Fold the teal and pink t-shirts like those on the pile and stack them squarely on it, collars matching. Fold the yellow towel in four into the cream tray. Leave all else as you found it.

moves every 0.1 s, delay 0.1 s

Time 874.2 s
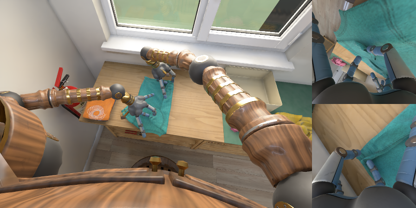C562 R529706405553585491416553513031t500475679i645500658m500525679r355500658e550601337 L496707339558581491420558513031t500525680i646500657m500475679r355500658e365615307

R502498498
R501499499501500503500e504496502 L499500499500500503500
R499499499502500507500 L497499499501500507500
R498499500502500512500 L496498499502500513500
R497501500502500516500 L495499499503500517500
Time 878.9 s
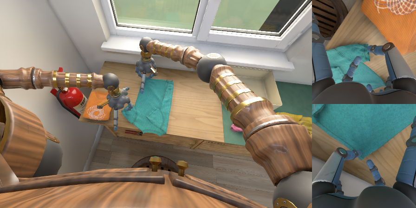C562 R486704414492600501402492515030t500475679i646500657m500525679r355500658e557600338 L450704349500600500401500516036t500528679i646500657m500473679r354500657e361590317

L500499499
hold
hold
R500500499 L500502498
R499503499 L500505498
R498506499500500499500 L500509498
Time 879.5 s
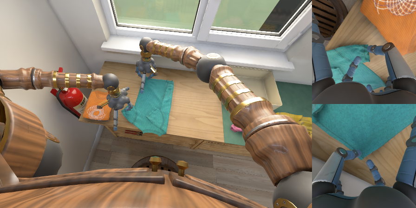C562 R486705414492600501401492515030t500475679i646500657m500525679r355500658e556600338 L450705349500600500401500515036t500528679i646500657m500473679r354500657e361591317

R498509500 L500512497
R498511500500500499500 L501513498
R499511499500500498500 L501513499
R500508498 L500510499
R501505497 L501506498
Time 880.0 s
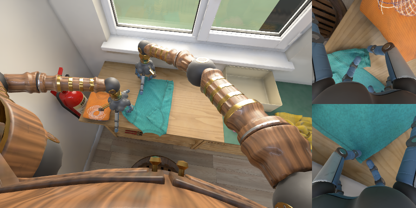C562 R484711415495600500401495515030t500475679i646500657m500525679r355500658e547603336 L450712349500600500401500515036t500528679i646500657m500473679r354500657e362595316

R501502498 L501502498
R501500498
L500501499m500498501
hold
Lm501497502
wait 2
R501498497 Lm501496502
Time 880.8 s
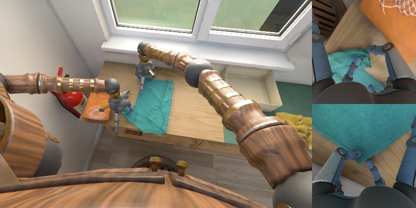C562 R484712415495600501401495515030t500475679i646500657m500525679r355500658e546603335 L450712349500600500401500515034t500527679i646500657m500474678r354500657e362596316

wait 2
Lm501496503
Lm501495503
Rt500505500m500495500 L501501499t500496500m500502501
R503499498 L502501499m500504501
R504499498t500506500m500495500 L502502498t500496500
Rt500506500m500494500 L502502498t500496500m500504500
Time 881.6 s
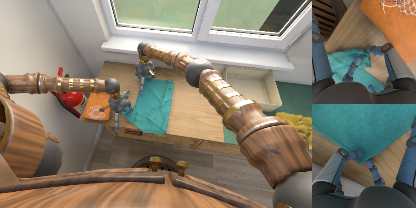C562 R485712415495600501401495515021t500480679i646500657m500521679r355500658e547604336 L450712349500600500401500515027t500524679i646500657m500477678r354500657e362596317

R503499497t500506500m500494500 L502501499t500496501m500504501
R503499497t500506500m500494500 L502501499t500496500
R503498498t500506499m500494499 L503501498t500495500m500503501
R503498498t500506499m500494499 L503502498t500495500m500504501
R504499498t500506500m500494500 L502501499t500495500m501503501
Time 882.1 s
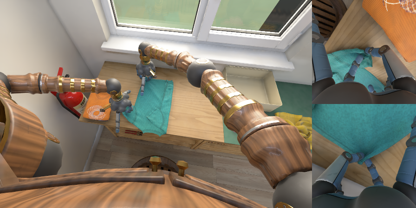C562 R486712415495600501401495515006t500488679i646500657m500514679r355500658e549604336 L451712348500600500401500516015t500518679i646500657m499484678r354500657e363597317

R504499498t500505500m500494500 L502501499t500495500m501503501
R503499498t500507500m499491501 L503502498t500495500m500504501
R503499497t500507499m499492498 L503501498t500495500m500503501
R503499497t500515492i496500503m499477487r503500503 Lt500495500m500504501
Rt500526484i493500506m499461475r507500506 L502502498t500493499m500502501
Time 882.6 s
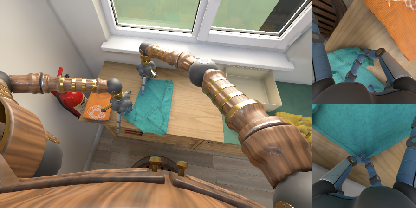C562 R487711415495600501401495515000t500493682i646500658m501512684r355500658e551604336 L453712348500600500401500515001t500511680i646500657m500490679r354500657e364597318

Rt500531479i492500506m499451465r508500506 Lt500492496m500508496r501500501
Ri492500506r508500506 Lt500481488i496500503m500523485r506500505
Ri492500506r508500506 Lt500472481i492500506m500536473r508500506
Ri492500505r508500505 Lt500469479i492500506m500539470r508500506
Ri492500505r508500505 Li492500506r508500506
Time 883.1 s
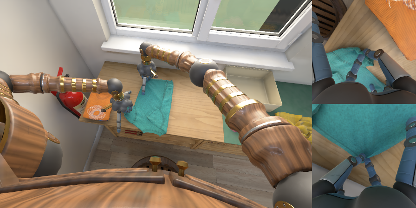C562 R487711415495600501401495515000t500493681i635500666m501511684r365500666e551604336 L453712348500600500401500515000t500511681i642500661m500491679r359500661e364597318

Ri492500505r508500505 Li492500506r508500506
Ri492500505r508500505 Li492500505r508500505
Ri491500505r509500505 Li492500505r508500505
Ri491500504r508500504 Li492500505r508500505
R502499498i493500503 L503500498i492500505r508500504
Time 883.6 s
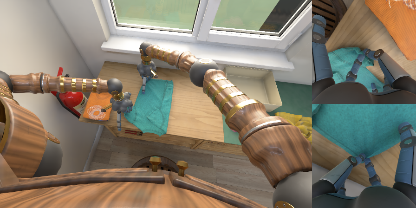C562 R487711415495600501401495515000t500493681i621500675m501511684r379500675e551604336 L453712348500600500401500515000t500510681i628500670m500491679r372500670e364597318

R503497498500500502500r504500502 L505495498500500502500i491500505r508500504
R504494498501500504500 L508487497501500504500i492500504r507500504
R505492497501500506500 L511479497501500505500m500539469r505500503
R506491497501500507500e523499502 L515476497501501506500i496500501r504500502
R507490497501500507500 L518476496501501507500i498500501
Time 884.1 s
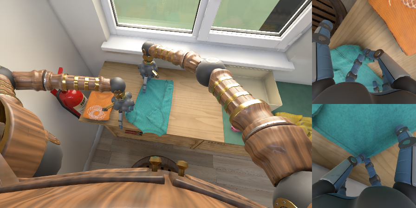C562 R488709414489599502402488515000t500493682i616500677m501511684r384500677e562603337 L456706347494600501401494516000t500510681i617500676m500491680r383500676e369595324

R507490497501500507500 L520477495501500507500e524493527
R507492497501500508500 L521479495501500506500
R506494498501500506500 L517485496501500505500
L508493498
R500498498500500501500 L501498499
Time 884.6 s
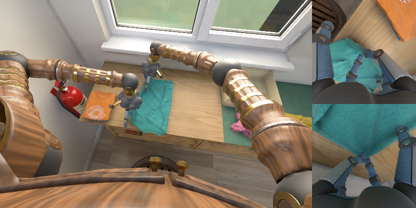C562 R491706413478597504404477515000t500493682i616500677m501511684r384500677e573604337 L465696346484599503403484516000t500510681i616500677m500491679r384500677e378593334

hold
hold
hold
hold
hold
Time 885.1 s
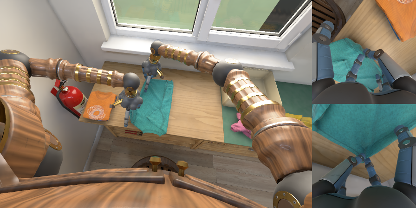C562 R491706413477597504404477515000t500493682i616500677m501511684r384500677e574605337 L465695346484599503403483516000t500510681i616500677m500491679r384500677e379593335

R501498499 L503498498500500501500
R503498500500500502500 L511492497500500503500
R506497500500501505500 L521487495501500505500
R509497499501501506500 L527486494501500506500
R510496498501500507500 L529488494501500507500
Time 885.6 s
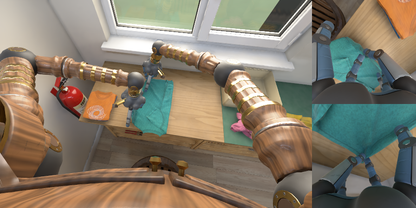C562 R492705414474596504405474516000t500493682i616500677m501511684r384500677e577605336 L470692345480598504403479515000t500510681i616500677m500491679r384500677e385593339

R509496497501500507500 L528491494501500507500
R508496496501500507500 L528493494501500506500
R508496496501500508500 L527496494501500506500e543504518
R509497497501500508500 L528499494501500506500e546503517
R509499496502500507500 L528502493501500507500e549497518
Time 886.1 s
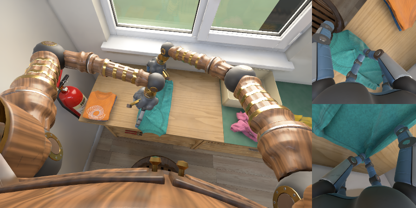C562 R496703413460591506410460515000t500493681i616500677m501511684r384500677e590611331 L485688342467594506407467515000t500511681i616500677m500491679r384500677e412596352

R509500497502500507500 L528504494501500507500e551492517
R509501497501500507500 L527507495501500506500e547497512
R508502497501500507500 L525509495501500506500e543505506
R507502497501500507500 L522512494501501506500e544502505
R506503497501500507500 L521514495501501505500e546495505
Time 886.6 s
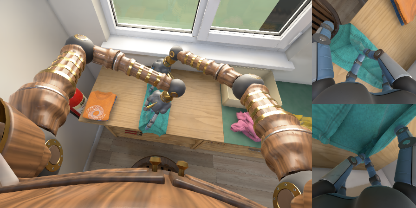C562 R499704412450586508415449514000t500493681i616500677m501511684r385500677e597616326 L498691340456590507411456514000t500511681i616500677m500491679r384500677e433595358

R506504497501500507500 L520516496502500505500e542501501
R506505497501500507500 L518517496502500506500e537510496
R505505498502500507500 L515520496501500506500e533513494
R504506498502500507500 L513520497501500505500
R503505499501501506500 L509516497501500504500
